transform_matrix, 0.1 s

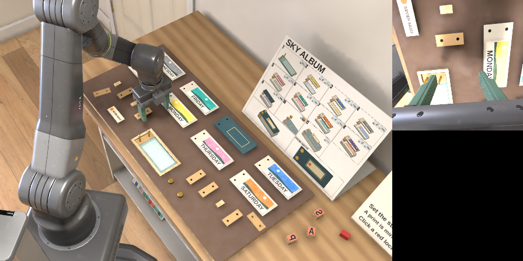R 457 -152 91, 0 0 -100, 70 -71 0, 73. Base. Camera -429 -420 1208, 59 9 -80, 15 -99 0
matrix: 0.710 0.704 0.001 0.457 0.704 -0.710 -0.001 -0.152 0.000 0.001 -1.000 0.091; gripper: 0.073
base: 0.000 0.000 0.000

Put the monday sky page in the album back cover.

matrix: 0.711 0.703 0.001 0.501 0.703 -0.711 -0.001 -0.167 0.000 0.002 -1.000 0.085
